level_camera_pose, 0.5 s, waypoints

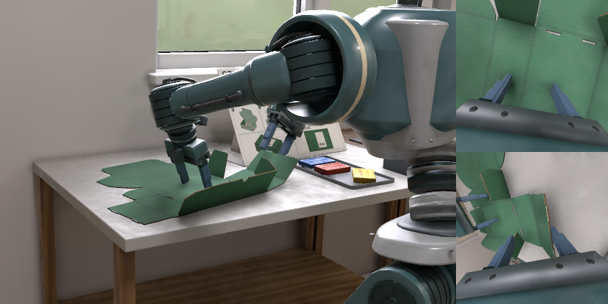R 131 388 1630, -40 83 -39, 60 55 58, 70. L -67 447 1520, 24 94 24, 70 0 -72, 79. Base. Camera 465, 1 23 97, 100 -3 0
R533597658460583461560555558070 L483612630524594524570500428079 B500500500

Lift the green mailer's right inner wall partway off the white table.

R518579644461584462560555558060 L484615630524594524569501428080
